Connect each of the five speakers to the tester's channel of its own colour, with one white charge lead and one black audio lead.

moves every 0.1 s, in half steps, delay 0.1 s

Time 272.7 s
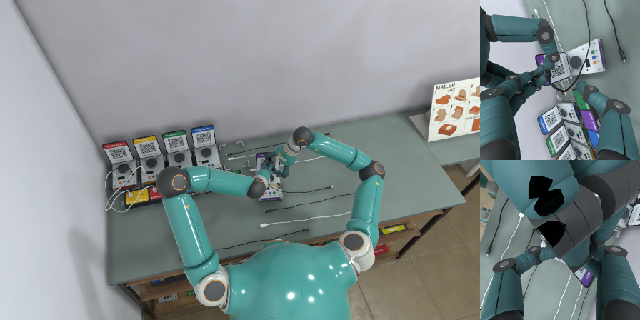C553 R530783449458591501443473577005t500488628i512511631m488510631e620760430 L523781440522569569477572435068t500534646i512447647m488451647e450701379

L483466462i500520500m500515500e467492469
L485458458i500513499m500513499e457502471
L485456456e452508475
L485454454e454510475
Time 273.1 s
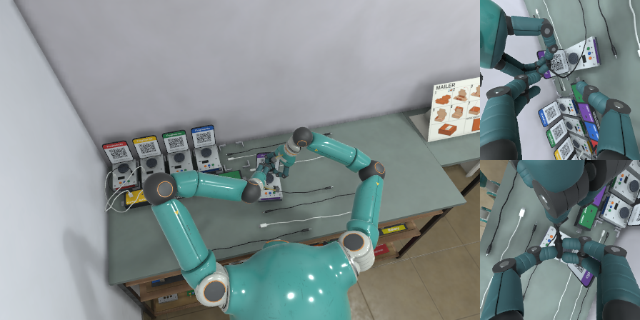C553 R530783449458591501443473577005t500488628i512510631m488509631e620760430 L518773431522569569477572435052t500534646i512465647m488464647e439701372

L487458460m500502500e467504473
L492480478
hold
hold
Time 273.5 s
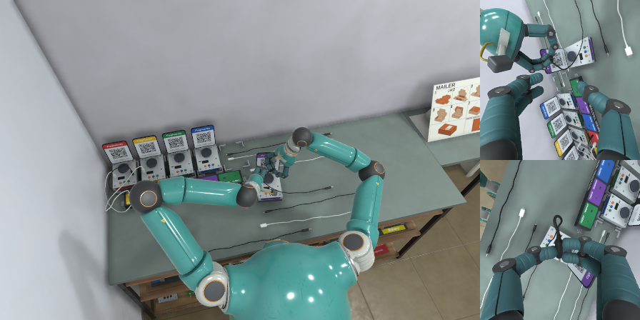C553 R530783449458591501443473577005t500488628i512510631m488509631e620760430 L516766424522569569477572435050t500534646i512466647m488467646e435701368

hold
hold
R502500500504504508500i500492495m500494497 L498500512496498494500t500494500i500506500m500506500
R504502502508506516500 L496502524492496488500t500488500i500512500m500512500
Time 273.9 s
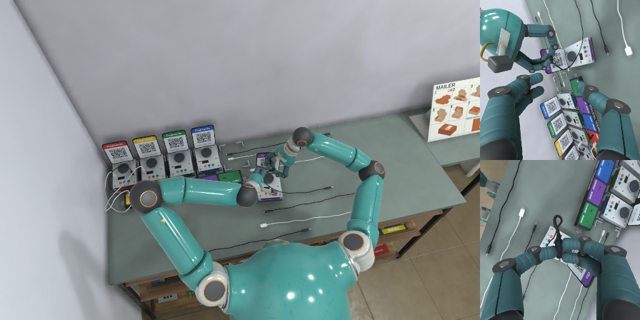C553 R530783450458591501443473577005t500488628i512510631m488509631e620760430 L516766424522569568477572435050t500534646i512466647m488467646e435701368

R506504502509508526500 L495502528488492480500t500487500i500512500m500512500
R506502500511512532500 L495500528485488472500t500488500i500512500m500512500
R506502500513512534500 L496500526481488470500t500496499i500503500m500503500
R504502500513512534500 L496502524479488470500t500490496i500508498m500508498
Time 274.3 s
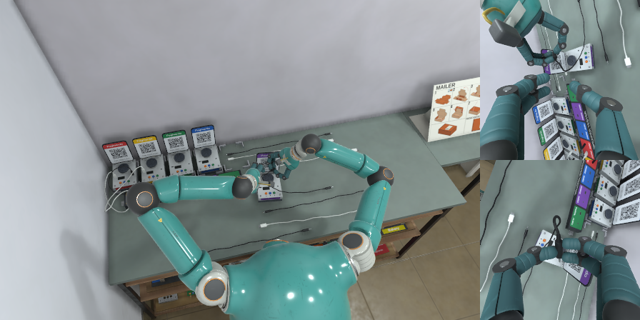C553 R531784450443581511455458579005t500488628i512510631m488509631e631764425 L515766429529572564491568427026t500522646i512478647m488479647e430706369

R504504502513512536500 L496504526479488470500t500498500i500501500m500501500
R504504502513510534500 L497504526479486470500t500491497i500507498m500507498e486520504
R504502502509508528500e539520465 L497504526477486472500t500502502i500501501m500500501
R504500500506506520500 L497504526477488474500t500496499i500504499m500504499
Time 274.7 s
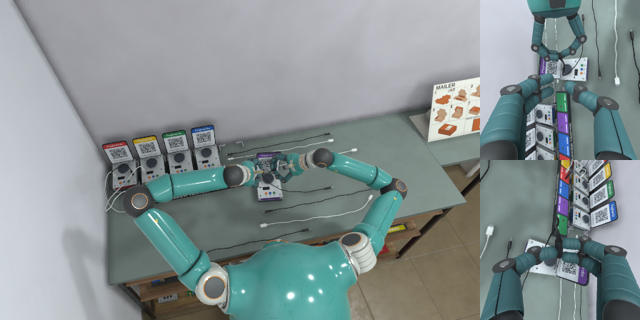C553 R532784451426563524475440576005t500488628i512510631m488509631e642771416 L515767435540573555513555417015t500516644i512483646m488483646e426711370

R502500500504504510500 L499504526477488474500t500505502i500499501m500498501
L502510524474486476500
L504508524474486476500t500504501i500498501
L506510522472488475500
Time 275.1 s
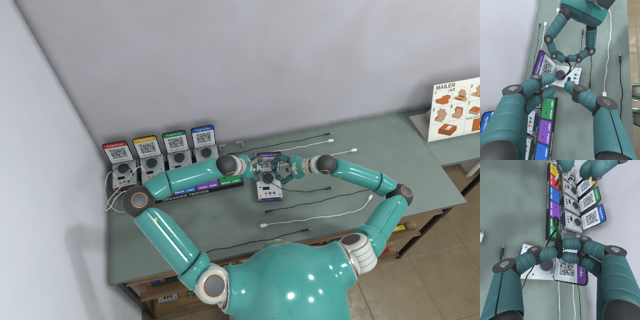C553 R532784451421555528483436575005t500488628i512510631m488509631e646773412 L515768441550574544533531411016t500517645i512484646m488484646e424717374

L510514516472488477500
Ri500491494 L514514512472488479500
L516514504478490484500
L514512498482488486500
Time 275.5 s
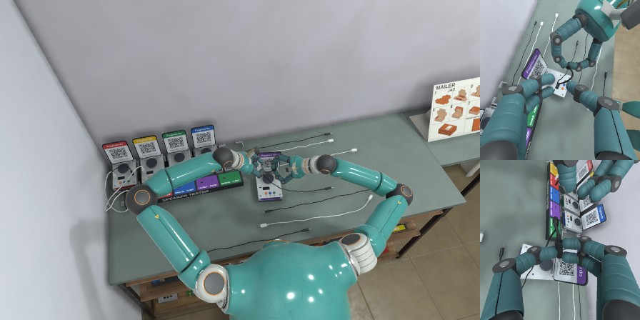C553 R532784451421555528483436575005t500488628i512510631m488509631e646773412 L518770444558573535543508410017t500518645i512483647m488483646e425722378

L508506498468466481500
L502504498451442473500e510474492
L500500500443430469500
L500500500441428469500
